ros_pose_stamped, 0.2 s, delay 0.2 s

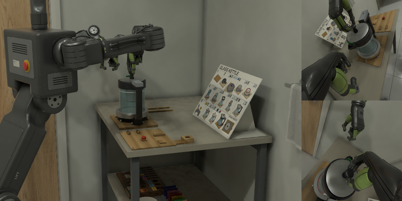R 541 50 249, -1 1 -100, 49 87 0, 22, tips 14 29 123, 24 66 125, 6 65 124, -10 40 58, -21 40 52. L 555 250 221, -1 2 -100, -37 93 2, 20, tips 17 -23 106, 17 -72 107, 6 -44 74, -10 -40 66, -21 -39 60. Base. Camera -841 -1546 623, 67 71 -24, 73 -69 0
right_pose: {position: {x: 0.5409, y: 0.0500, z: 0.2492}, orientation: {x: -0.255, y: -0.967, z: -0.003, w: 0.006}}
right_gripper: {position: 0.0216}
right_thumb: {thumb_x: 0.0137, thumb_y: 0.0290, thumb_z: 0.1234}
right_index: {index_x: 0.0235, index_y: 0.0664, index_z: 0.1245}
right_middle: {middle_x: 0.0057, middle_y: 0.0647, middle_z: 0.1239}
right_ring: {ring_x: -0.0095, ring_y: 0.0403, ring_z: 0.0578}
right_little: {little_x: -0.0213, little_y: 0.0405, little_z: 0.0523}
left_pose: {position: {x: 0.5550, y: 0.2497, z: 0.2210}, orientation: {x: 0.190, y: -0.982, z: -0.009, w: 0.003}}
left_gripper: {position: 0.0203}
left_thumb: {thumb_x: 0.0169, thumb_y: -0.0225, thumb_z: 0.1060}
left_index: {index_x: 0.0169, index_y: -0.0720, index_z: 0.1074}
left_middle: {middle_x: 0.0061, middle_y: -0.0437, middle_z: 0.0741}
left_ring: {ring_x: -0.0097, ring_y: -0.0401, ring_z: 0.0659}
left_little: {little_x: -0.0210, little_y: -0.0387, little_z: 0.0598}
base: {forward: 0.0000, left: 0.0000, turn_left: 0.000}

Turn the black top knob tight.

right_pose: {position: {x: 0.5395, y: 0.0500, z: 0.2430}, orientation: {x: -0.549, y: -0.836, z: 0.003, w: 0.006}}
right_gripper: {position: 0.0070}
right_thumb: {thumb_x: 0.0177, thumb_y: 0.0523, thumb_z: 0.1151}
right_index: {index_x: 0.0220, index_y: 0.0549, index_z: 0.1211}
right_middle: {middle_x: 0.0058, middle_y: 0.0549, middle_z: 0.1201}
right_ring: {ring_x: -0.0100, ring_y: 0.0413, ring_z: 0.0564}
right_little: {little_x: -0.0215, little_y: 0.0419, little_z: 0.0505}
left_pose: {position: {x: 0.5552, y: 0.2495, z: 0.2206}, orientation: {x: 0.190, y: -0.982, z: -0.009, w: 0.004}}
left_gripper: {position: 0.0204}
left_thumb: {thumb_x: 0.0170, thumb_y: -0.0225, thumb_z: 0.1060}
left_index: {index_x: 0.0173, index_y: -0.0723, index_z: 0.1080}
left_middle: {middle_x: 0.0061, middle_y: -0.0437, middle_z: 0.0742}
left_ring: {ring_x: -0.0097, ring_y: -0.0401, ring_z: 0.0658}
left_little: {little_x: -0.0207, little_y: -0.0386, little_z: 0.0598}
